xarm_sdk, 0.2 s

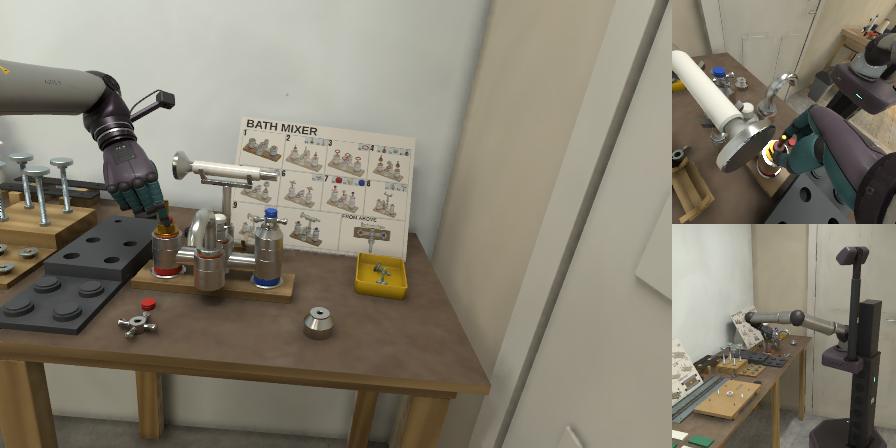R 585 166 127, 23 -29 -93, -72 -69 4, 6, tips 15 32 125, 15 61 126, 6 45 62, -10 43 56, -22 42 51. Base. Camera 35 -284 407, 90 23 -36, 29 -95 12
arm.set_servo_cartesian([584.8, 165.6, 127.3, 177.5, -21.4, -45.1])
arm.set_gripper_position(54)
arm.move_thumb(14.9, 31.9, 124.5)
arm.move_index(15.4, 60.9, 125.8)
arm.move_middle(6.4, 45.3, 62.3)
arm.move_ring(-9.9, 42.8, 55.7)
arm.move_little(-22.0, 42.1, 50.6)
base.move(0.0, 0.0, 0.0)

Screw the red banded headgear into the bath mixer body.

arm.set_servo_cartesian([585.3, 165.6, 126.4, 177.2, -20.9, -49.2])
arm.set_gripper_position(0)
arm.move_thumb(19.4, 46.9, 120.2)
arm.move_index(18.3, 46.0, 121.2)
arm.move_middle(6.3, 44.8, 62.5)
arm.move_ring(-10.0, 43.1, 55.6)
arm.move_little(-21.6, 42.1, 50.5)
base.move(0.0, 0.1, 0.0)
